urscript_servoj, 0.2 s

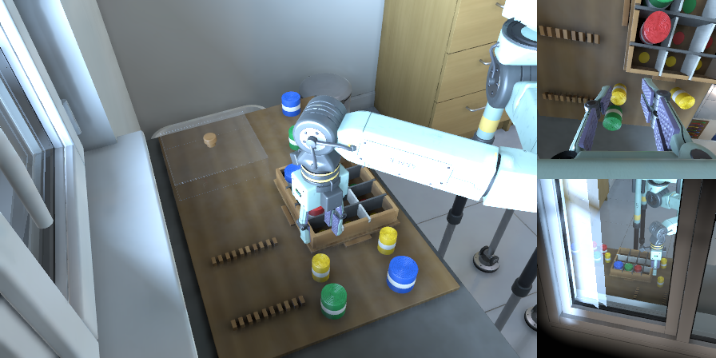R joints -61 99 81 105 79 96 40, 705 62 114, 0 0 -100, -100 -9 0, 48. Torso joints 618. Base. Camera 950 540 781, -22 -68 -70, -93 37 -7
servoj([-1.0589, 1.7222, 1.4209, 1.8300, 1.3808, 1.6748, 0.6913])
rq_move(153)
set_torso([0.618])
set_base([0.000, 0.000, 0.0000])

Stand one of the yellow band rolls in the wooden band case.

servoj([-1.0828, 1.7119, 1.4343, 1.7745, 1.4031, 1.6744, 0.7736])
set_base([0.000, 0.000, 0.0001])
